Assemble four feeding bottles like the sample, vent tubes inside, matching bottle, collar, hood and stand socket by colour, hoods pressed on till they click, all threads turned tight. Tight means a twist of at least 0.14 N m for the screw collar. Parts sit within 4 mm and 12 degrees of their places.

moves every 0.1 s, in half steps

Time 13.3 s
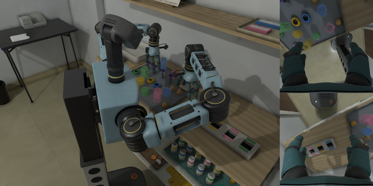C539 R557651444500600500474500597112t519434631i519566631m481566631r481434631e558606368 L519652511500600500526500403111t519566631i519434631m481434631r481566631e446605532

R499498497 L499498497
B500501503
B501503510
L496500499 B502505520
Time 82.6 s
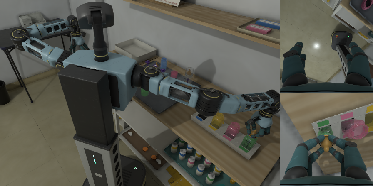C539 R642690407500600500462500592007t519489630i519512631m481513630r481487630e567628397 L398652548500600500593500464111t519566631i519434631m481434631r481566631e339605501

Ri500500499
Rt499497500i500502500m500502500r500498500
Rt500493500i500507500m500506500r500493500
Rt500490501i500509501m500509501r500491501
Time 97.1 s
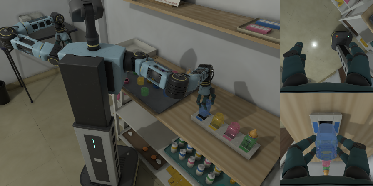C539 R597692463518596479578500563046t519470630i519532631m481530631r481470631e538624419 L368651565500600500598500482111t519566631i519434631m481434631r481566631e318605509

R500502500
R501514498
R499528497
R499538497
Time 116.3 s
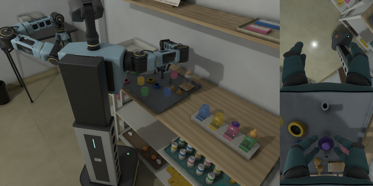C539 R546702580500600500578499562036t518474631i519525631m481527631r481475631e559630506 L368652566500600500598500482111t519566631i519434631m481434631r481566631e317605509

Rt500505500i500496500m500495500r500504500
Rt500505500i500496500m500495500r500504500
Rt500504500i500501500m500495500r500499500
Rt500501500i500499500m500499500r500501500
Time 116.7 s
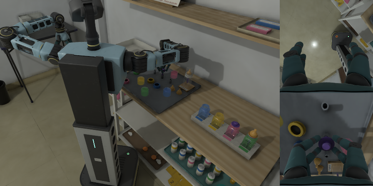C539 R546702580500600500578499562028t518479631i519522631m481522631r481478631e559630506 L368652566500600500598500482111t519566631i519434631m481434631r481566631e317605509

Rt500502499i500494498m500495498r500506498
Rt500506498i500488497m500491497r500511497
Rm500490497
Ri500490497m500492498
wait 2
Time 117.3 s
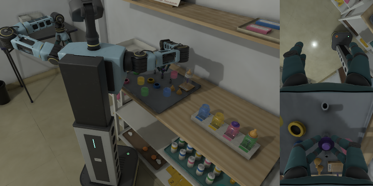C539 R546702580500600500578499562023t519480630i519519630m481520630r481480630e559630506 L368652566500600500598500482111t519566631i519434631m481434631r481566631e317605509

R499478497
R499454496
R502420492
R507398485
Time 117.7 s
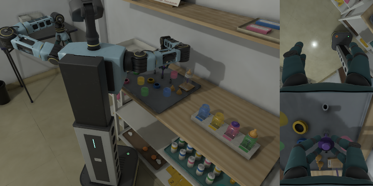C539 R546696580501600500578499562023t519480630i519519630m481520630r481480630e560628505 L368652566500600500598500482111t519566631i519434631m481434631r481566631e317605509

R517396459
R532408433t500507498i500489496m500491497r500511496
R545434405t500508498i500487496m500489497r500513496
R555456390t500508497i500486495m500488496r500514495
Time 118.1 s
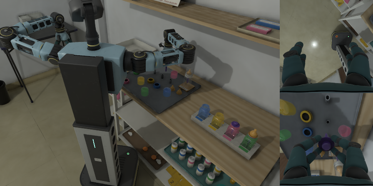C539 R552679568501600501578499562022t519481630i519519630m481519630r481481630e564624494 L368652566500600500598500482111t519566631i519434631m481434631r481566631e317605509

R558474380
R560484379497500501500
R559490376r500513496
R559490378
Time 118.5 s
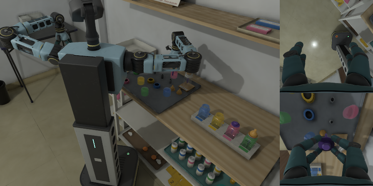C539 R562676548500600501578499563022t519481630i519519630m481519630r481481630e567625474 L368651566500600500598500482111t519566631i519434631m481434631r481566631e317605509

R559490376e485520384 Le500500500
R559490376
R559492376
R559492378
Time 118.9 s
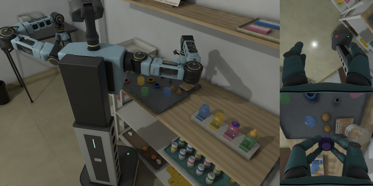C539 R572674527500600501578499563022t519481630i519519630m481519630r481481630e563629453 L368651565500600500598500482111t519566631i519434631m481434631r481566631e317605509

R559492376
R559490378e453522411
R559490376e451510419
R559490376e449500424
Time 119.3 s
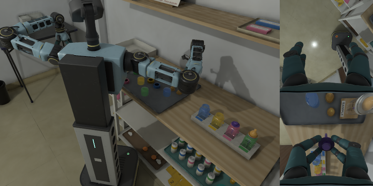C539 R582673507500600501578499563022t519481630i519519630m481519630r481481630e555632438 L368651565500600500598500482111t519566631i519434631m481434631r481566631e318605509

R559492376e449480431
R559490376e449474437
R559490376
R561488377
